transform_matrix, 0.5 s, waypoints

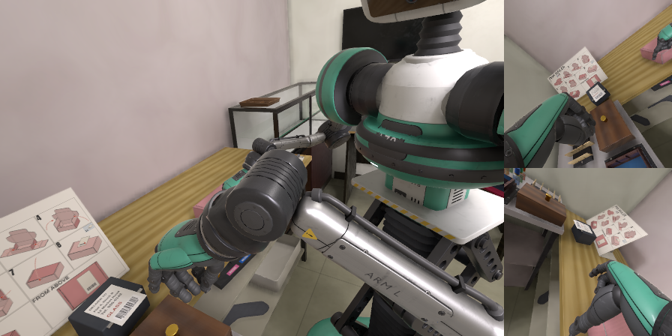R 359 -309 114, 13 3 -99, 98 11 14, 66, tips 15 -10 124, 15 99 125, 6 43 74, -10 40 66, -22 39 60. L 520 66 279, 7 -11 -99, -64 76 -13, 0, tips 15 -41 124, 21 -51 126, 4 -49 125, -12 -51 121, -28 -90 109. Base. Camera 522 341 563, -30 -86 -41, -92 38 -10
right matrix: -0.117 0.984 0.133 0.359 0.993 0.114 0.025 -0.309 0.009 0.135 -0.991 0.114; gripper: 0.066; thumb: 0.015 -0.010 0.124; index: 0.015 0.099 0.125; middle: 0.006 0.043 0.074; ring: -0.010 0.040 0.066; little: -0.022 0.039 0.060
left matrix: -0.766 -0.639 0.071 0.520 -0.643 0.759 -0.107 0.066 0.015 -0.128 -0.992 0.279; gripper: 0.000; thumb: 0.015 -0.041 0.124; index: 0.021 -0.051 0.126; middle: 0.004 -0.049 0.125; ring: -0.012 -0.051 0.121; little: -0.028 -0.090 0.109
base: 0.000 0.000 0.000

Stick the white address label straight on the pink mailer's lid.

right matrix: -0.013 0.826 0.564 0.445 0.991 -0.064 0.116 -0.257 0.132 0.560 -0.818 0.107; gripper: 0.031; thumb: 0.015 0.013 0.124; index: 0.015 0.073 0.125; little: -0.021 0.040 0.060
left matrix: -0.766 -0.639 0.071 0.520 -0.643 0.759 -0.108 0.067 0.015 -0.128 -0.992 0.279; thumb: 0.016 -0.045 0.123; index: 0.021 -0.049 0.125; ring: -0.013 -0.051 0.121
